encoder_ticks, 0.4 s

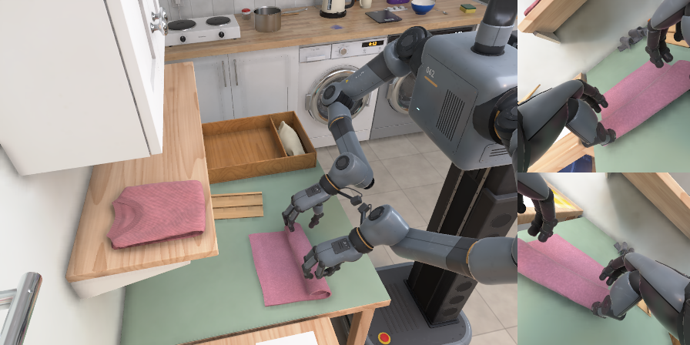R joints 37 34 -81 112 -7 -80 94, 476 19 889, 17 4 -98, 99 1 17, 45, tips 16 16 123, 26 77 125, 6 78 125, -13 41 67. L joints 57 75 -109 127 -12 -56 119, 467 182 889, 17 -4 -98, -99 -1 -17, 45, tips 16 -16 123, 26 -78 125, 6 -78 125, -13 -41 67. Torso joints 738. Base. Camera 686 715 1699, -10 -76 -64, -98 17 -5
2468,2435,1128,3319,1971,1139,3119,45,16,16,123,26,77,125,6,78,125,-13,41,67,2695,2903,806,3489,1913,1407,3408,45,16,-16,123,26,-78,125,6,-78,125,-13,-41,67,738,0,0,2048

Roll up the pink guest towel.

2463,2435,1116,3316,1937,1143,3129,45,16,16,123,26,78,125,6,77,125,-13,41,67,2681,2899,807,3484,1880,1396,3423,45,16,-16,123,26,-77,125,6,-77,125,-13,-41,67,738,0,0,2048
